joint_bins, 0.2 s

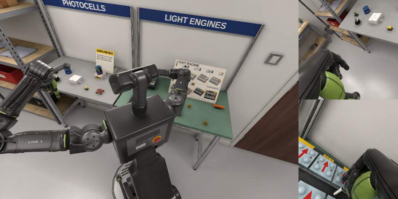R joints 87 52 -102 85 34 -70 94, 623 -406 68, 22 -18 -96, 70 -65 28, 0, tips 21 44 80, 17 47 124, 6 44 75, -10 40 66, -23 38 60. L joints 145 73 -103 121 90 -99 62, 376 334 334, 0 -1 -100, -95 -32 0, 36, tips 15 -12 124, 15 -82 125, 6 -43 74, -10 -40 66, -22 -39 59. Torso joints 413. Base. Camera -351 177 870, 61 -37 -70, -47 -88 5

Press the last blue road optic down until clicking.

128 128 128 128 128 128 128 0 128 128 128 128 128 128 128 128 128 128 128 128 128 128 128 128 128 128 128 128 128 128 96 128 128 128 128 128 128 128 128 128 128 128 128 128 128 128 128 128 128 128
